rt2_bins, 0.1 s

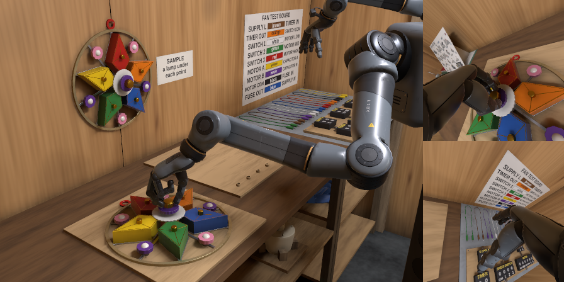R 604 53 343, 0 0 -100, 100 0 0, 96, tips 17 -13 122, 29 106 123, 6 107 125, -18 107 121. L 103 726 86, -3 1 -100, -25 -97 0, 20, tips 18 -29 123, 25 -66 124, 6 -66 124, -13 -41 58. Base. Camera -774 895 586, 89 -28 -36, -30 -95 0

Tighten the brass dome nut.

0 128 128 128 128 128 128 0 128 128 128 128 128 128 128 128 128 128 128 128 128 128 128 128 128 88 242 128 128 128 128 128 128 128 128 128 128 127 127 128 128 128
